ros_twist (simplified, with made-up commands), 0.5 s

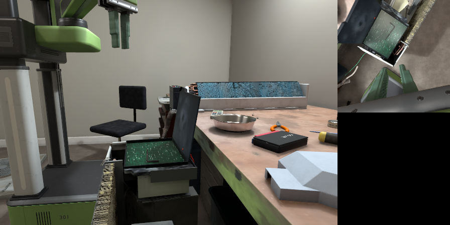R 364 -548 967, 0 0 -100, -64 -77 0, 26. Camera 445 -1186 873, 10 98 -18, 100 -10 -1

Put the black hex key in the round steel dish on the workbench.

twist: {linear: {x: 0.059, y: -0.046, z: 0.000}, angular: {x: 0.01, y: 0.01, z: -0.73}}
gripper: {position: 0.026}
